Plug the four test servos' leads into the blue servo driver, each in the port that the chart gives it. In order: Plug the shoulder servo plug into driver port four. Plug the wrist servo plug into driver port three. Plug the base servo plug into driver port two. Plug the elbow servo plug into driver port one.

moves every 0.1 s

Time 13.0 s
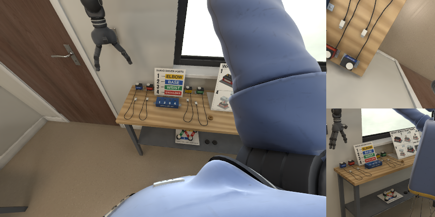C549 R430577403500600500406500466152t500408677i515590678m485590678e535484376 E480549

R499499499
hold
hold
R500498498
hold
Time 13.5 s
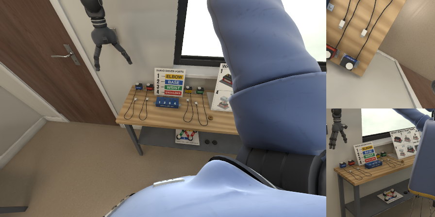C549 R430577403500600500406500466152t500408677i515590678m485590678e535484376 E480549

hold
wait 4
B499503497
B497510489
B494519477
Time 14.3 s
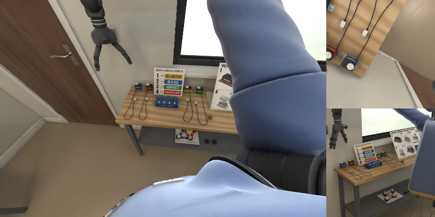C550 R430577403500600499406500466152t500408677i515590678m485590678e534484375 E480549

R498498497 B491529466
B489538456
B487546447
B486553439
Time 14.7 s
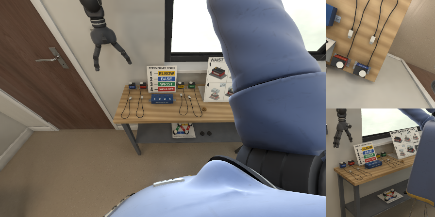C549 R429577403500600500406500466152t500408677i515590678m485590678e534484375 E480549

B485558433
B484562429
B483565426
B483565425
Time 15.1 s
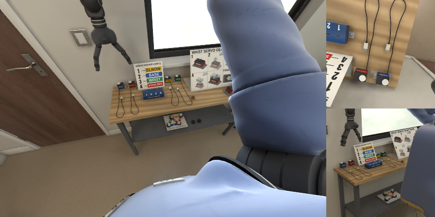C549 R430577403500600500406500466152t500408677i515590678m485590678e534484376 E480549

B483564427
B484562430
B485557434
B486551440
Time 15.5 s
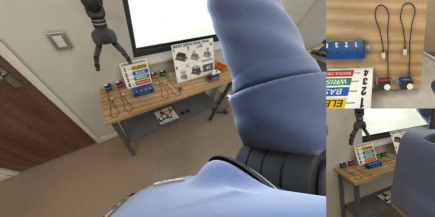C549 R430577403500600500406500466152t500408677i515590678m485590678e535484376 E480549

B488545449
B490536458
B492527469
B494518480
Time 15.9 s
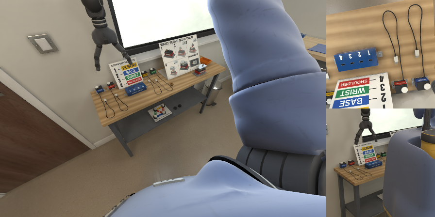C549 R430577404500600500406500466152t500408677i515590678m485590678e536484376 E480549

B498508491
hold
hold
hold
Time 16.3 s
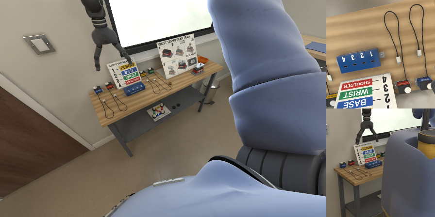C549 R430577403500600499406500466152t500408677i515590678m485590678e535484376 E480549

hold
hold
hold
hold
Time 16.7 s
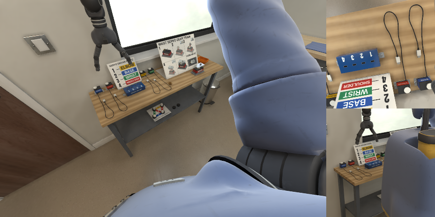C549 R430577403500600500406500466152t500408677i515590678m485590678e535484376 E480549

E501499
E516485
E541462
E564440
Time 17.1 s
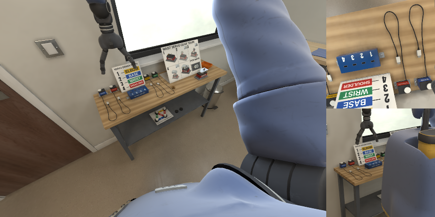C546 R441578406500600500404500472152t500408677i515590678m485590678e544485372 E483546

E570435
E552452
hold
hold
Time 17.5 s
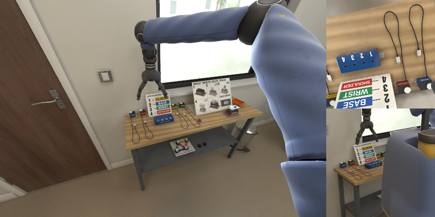C533 R484583413500600500400500496152t500408677i515590678m485590678e577490355 E497533

hold
hold
hold
hold
R496495496500499500500t500502500i500498500m500498500e496496498
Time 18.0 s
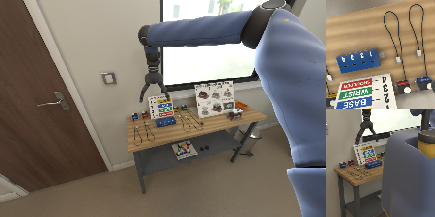C532 R486583413500600499400500497152t500408677i515590678m485590678e578490354 E498532

R492491494500498500500t500511500i500489500m500489500e492489495
R487487493500494500500t500512500i500488500m500488500e487482492
R482485495500489501500t500510499i500490499m500490499e481477489
R477484500500484501500t500508499i500490499m500490499e472472485
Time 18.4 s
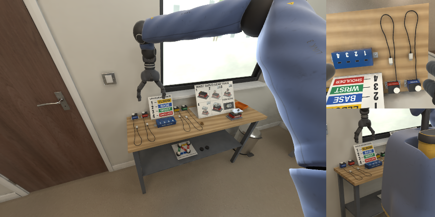C532 R480578411499600499401499484131t500422677i515576678m485576678e573482350 E498532

R474485506500481501500t500506500i500489500m500489500e464471483
R473488512500481502500t500506500i500488500m500488500e460474483
R474491516500483502500t500507500i500488500m500488500e461485489
R477494518501487501500t500507500i500488500m500488500
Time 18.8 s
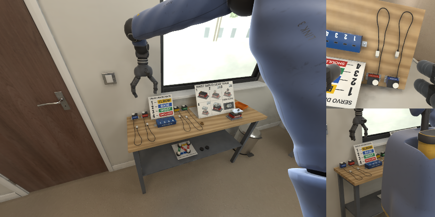C532 R469573417498600498409497458108t500431677i515561678m485561678e556470343 E498532

R480497517501492501500t500508500i500488500m500488500
R485498513501496501500t500508500i500488500m500488500
R491498508t500509500i500488496m500488496
R496498503t500509500i500488490m500488490
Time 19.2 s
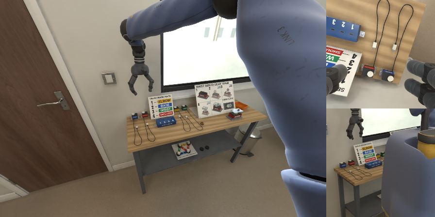C532 R464573423497600498412497453082t500441677i515545676m485545676e547472344 E498532

Rt500510500i500487483m500487483
Rt500509500i500489487m500489487
Rt500511493i500490493m500490493
R498500499t500512488i500490498m500490498
